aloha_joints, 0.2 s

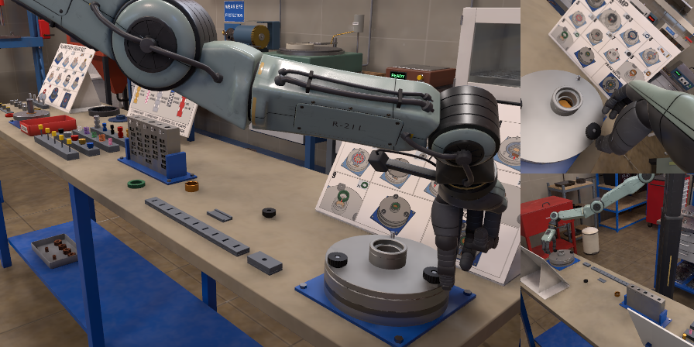R joints 1 53 29 36 -68 -75, 797 110 78, 1 0 -100, 44 90 0, 48, tips 17 21 149, 31 88 150, 8 88 150, -14 49 80. Torso joints 693. Base. Camera 623 -575 430, -14 94 -31, 99 15 0
[0.013, 0.920, 0.509, 0.628, -1.189, -1.304, 0.41, 0.017, 0.021, 0.149, 0.031, 0.088, 0.150, 0.008, 0.088, 0.150, -0.014, 0.049, 0.080, 0.693, 0.000, 0.000, 0.000]

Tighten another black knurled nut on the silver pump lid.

[0.010, 0.821, 0.706, 0.607, -1.268, -1.239, 0.44, 0.021, 0.019, 0.149, 0.031, 0.088, 0.150, 0.008, 0.088, 0.150, -0.014, 0.049, 0.080, 0.693, 0.000, 0.000, 0.000]
